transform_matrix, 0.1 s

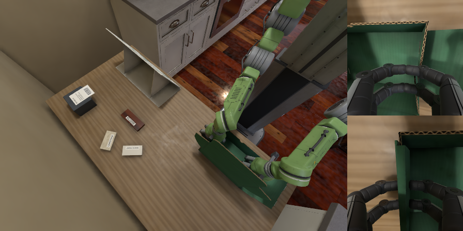R 460 -118 832, 0 0 -100, 2 100 0, 11, tips 19 -14 127, 18 13 127, -18 13 127, -18 -14 127. L 467 94 863, 1 -19 -98, 5 98 -19, 0, tips 18 5 129, 18 -4 129, -18 -6 130, -18 4 129. Base. Camera 767 -116 1625, -31 -27 -91, -69 73 2
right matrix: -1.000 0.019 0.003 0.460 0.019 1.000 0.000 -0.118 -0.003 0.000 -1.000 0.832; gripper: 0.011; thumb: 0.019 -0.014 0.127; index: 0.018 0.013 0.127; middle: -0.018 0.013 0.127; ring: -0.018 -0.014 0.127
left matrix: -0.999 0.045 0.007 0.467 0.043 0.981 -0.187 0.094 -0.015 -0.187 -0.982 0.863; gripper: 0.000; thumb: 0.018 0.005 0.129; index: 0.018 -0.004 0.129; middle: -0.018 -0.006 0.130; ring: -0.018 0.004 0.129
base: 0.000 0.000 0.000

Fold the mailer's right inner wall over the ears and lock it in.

right matrix: -1.000 0.016 0.003 0.460 0.016 1.000 -0.001 -0.119 -0.003 -0.001 -1.000 0.832; gripper: 0.000; thumb: 0.019 -0.007 0.125; index: 0.018 0.004 0.124; middle: -0.018 0.004 0.124; ring: -0.018 0.001 0.120
left matrix: -0.999 0.045 -0.002 0.466 0.044 0.980 -0.194 0.094 -0.007 -0.194 -0.981 0.857; thumb: 0.018 -0.010 0.117; index: 0.018 0.020 0.110; middle: -0.018 0.021 0.109; ring: -0.018 -0.022 0.109
